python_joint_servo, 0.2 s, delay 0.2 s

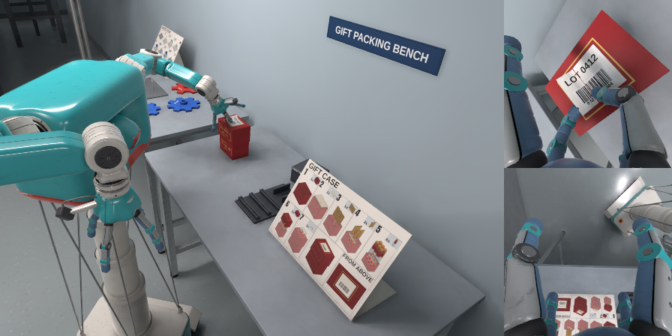R joints 126 100 -115 122 -67 86 129, 338 -397 387, -1 1 -100, 0 100 1, 126, tips 0 -73 123, 72 0 123, 0 72 123, -72 0 123. L joints -34 76 16 124 -139 71 -24, 297 598 175, 36 40 -84, 64 -76 -9, 21, tips 0 15 122, 90 0 113, 0 -19 122, -88 0 115. Torso joints 607. Base. Camera 672 -862 916, -14 82 -56, 98 20 4
right.servo_j([2.198, 1.745, -2.016, 2.126, -1.171, 1.494, 2.247])
right.gripper.move(0.126)
right.move_thumb(0.000, -0.073, 0.123)
right.move_index(0.072, 0.000, 0.123)
right.move_middle(0.000, 0.072, 0.123)
right.move_ring(-0.072, 0.000, 0.123)
left.servo_j([-0.601, 1.324, 0.273, 2.169, -2.432, 1.230, -0.412])
left.gripper.move(0.021)
left.move_thumb(0.000, 0.015, 0.122)
left.move_index(0.090, 0.000, 0.113)
left.move_middle(0.000, -0.019, 0.122)
left.move_ring(-0.088, 0.000, 0.115)
torso.move(0.607)
base.move(0.000, 0.000, 0.000)

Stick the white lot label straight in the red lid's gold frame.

right.servo_j([2.198, 1.742, -2.016, 2.125, -1.170, 1.494, 2.248])
left.servo_j([-0.592, 1.333, 0.254, 2.163, -2.436, 1.242, -0.412])
left.gripper.move(0.069)
left.move_thumb(0.000, 0.041, 0.123)
left.move_index(0.095, 0.000, 0.109)
left.move_middle(0.000, -0.042, 0.121)
left.move_ring(-0.096, 0.000, 0.109)
